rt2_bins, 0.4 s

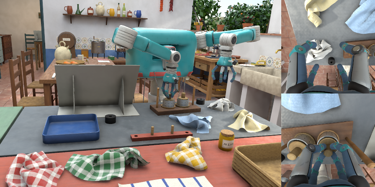R 316 -61 96, 0 0 -100, -76 -65 0, 20, tips 0 -16 124, 16 0 124, 0 17 123, -17 0 123. L 401 217 197, 0 1 -100, 65 -76 0, 79, tips 0 47 123, 46 0 123, 0 -46 123, -47 0 124. Base. Camera 1489 -644 452, -91 32 -26, 32 95 4

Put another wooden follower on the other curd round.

0 128 128 128 128 128 128 179 128 121 128 135 128 128 128 134 128 122 128 128 128 128 128 128 128 128 93 128 128 128 128 128 128 128 128 128 128 128 128 128 128 128
